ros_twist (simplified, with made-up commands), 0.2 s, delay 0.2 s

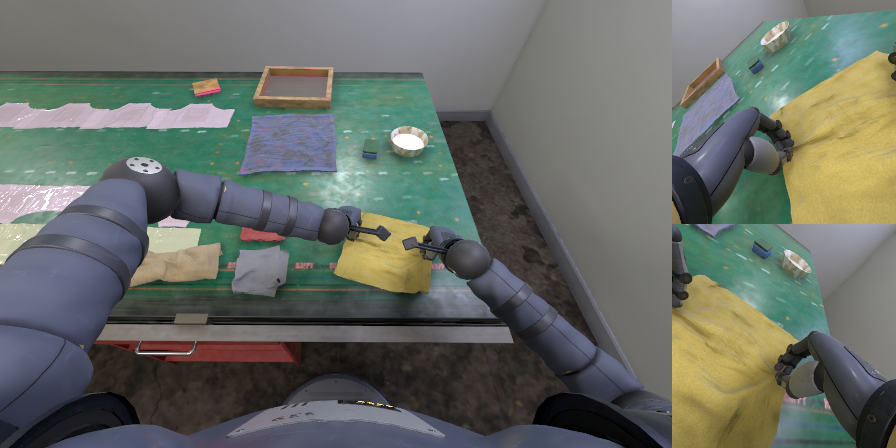R 471 -236 863, 6 8 -100, 97 -25 3, 0, tips 15 42 122, 23 55 125, 6 54 123, -10 43 57, -22 42 52. L 527 -46 863, 1 -9 -100, -97 23 -3, 0, tips 16 -42 122, 24 -55 125, 6 -55 123, -10 -43 57, -22 -42 51. Base. Head 0 55. Camera 120 1 1500, 57 0 -82, 0 -100 0

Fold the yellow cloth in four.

right_twist: {linear: {x: 0.000, y: 0.003, z: 0.015}, angular: {x: 0.00, y: 0.00, z: 0.00}}
right_gripper: {position: 0.000}
right_thumb: {thumb_x: 0.000, thumb_y: 0.000, thumb_z: 0.000}
right_index: {index_x: 0.000, index_y: 0.000, index_z: 0.000}
right_middle: {middle_x: 0.000, middle_y: 0.000, middle_z: 0.000}
right_ring: {ring_x: 0.000, ring_y: 0.000, ring_z: 0.000}
right_little: {little_x: 0.000, little_y: 0.000, little_z: 0.000}
left_twist: {linear: {x: 0.000, y: 0.000, z: 0.015}, angular: {x: 0.00, y: 0.00, z: 0.00}}
left_gripper: {position: 0.000}
left_thumb: {thumb_x: 0.000, thumb_y: 0.000, thumb_z: 0.000}
left_index: {index_x: 0.000, index_y: 0.000, index_z: 0.000}
left_middle: {middle_x: 0.000, middle_y: 0.000, middle_z: 0.000}
left_ring: {ring_x: 0.000, ring_y: 0.000, ring_z: 0.000}
left_little: {little_x: 0.000, little_y: 0.000, little_z: 0.000}
cmd_vel: {linear: {x: 0.000, y: 0.000}, angular: {z: 0.00}}
head: {pan: 0.00, tilt: 0.00}
